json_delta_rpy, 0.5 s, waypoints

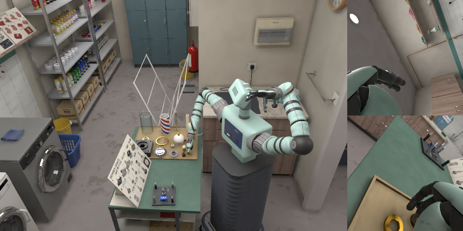R 213 -329 886, 0 0 -100, 77 64 0, 25, tips 13 14 91, 14 65 92, 5 37 63. L 153 255 1630, 81 55 -21, -58 69 -44, 81, tips 13 10 103, 18 -89 104, 3 -90 105. Base. Camera 922 1086 2340, -32 -76 -57, -91 42 -6

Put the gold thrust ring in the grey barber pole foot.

{"right": {"position": {"x": 1.6, "y": -1.1, "z": -26.1}, "rotation": {"roll": -0.4, "pitch": 0.2, "yaw": 0.0}, "thumb": {"thumb_x": 0.0, "thumb_y": 0.4, "thumb_z": -0.5}, "index": {"index_x": 0.0, "index_y": 0.1, "index_z": 0.1}, "middle": {"middle_x": 0.0, "middle_y": 0.1, "middle_z": 0.3}}, "left": {"rotation": {"roll": -0.1, "pitch": 0.0, "yaw": 0.0}, "thumb": {"thumb_x": -0.1, "thumb_y": -0.1, "thumb_z": 0.0}, "index": {"index_x": 0.0, "index_y": 0.1, "index_z": 0.0}}, "base": {"forward": 0.1, "left": 0.1, "turn_left": 0.0}}
